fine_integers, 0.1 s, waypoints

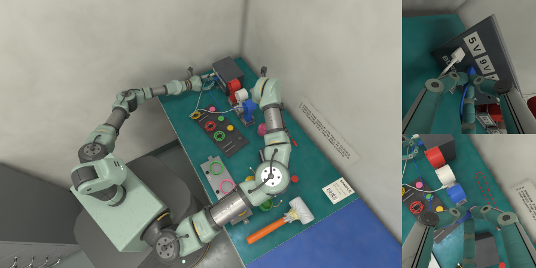R 691 -92 322, 45 27 -85, 22 -96 -19, 10, tips 0 -14 147, 11 6 145, -11 7 146. L 789 285 70, 89 -33 -31, 29 -9 95, 2, tips 0 7 146, 9 -5 147, -9 -6 147. Base. Camera 131 -343 1116, 29 37 -88, 67 -74 -8
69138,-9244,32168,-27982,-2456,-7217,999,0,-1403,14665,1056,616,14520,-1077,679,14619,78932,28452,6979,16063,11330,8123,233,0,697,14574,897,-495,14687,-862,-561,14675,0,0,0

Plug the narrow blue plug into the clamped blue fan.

69145,-9166,32150,-27975,-2382,-7114,70,-100,-514,14258,952,523,14498,-294,-316,14038,78919,28445,7003,16073,11485,8103,0,0,997,14474,693,-388,14385,-665,-356,14375,39,-13,-12
